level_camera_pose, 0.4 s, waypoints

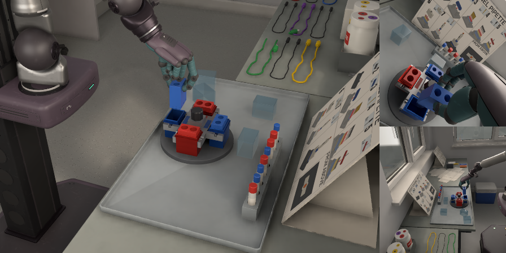R -34 608 1038, 0 100 0, 95 0 -30, 23, tips 14 29 124, 24 67 125, 6 67 125, -10 43 55, -22 42 51. Base. Camera 778, 0 58 82, 100 1 0
R492652509500600500595500470023t500500500i500500500m500500500r500500500l500500500 B500500500

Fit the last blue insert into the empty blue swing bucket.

R489659511500600500594500467008t503530488i497483494m500485494l501499501
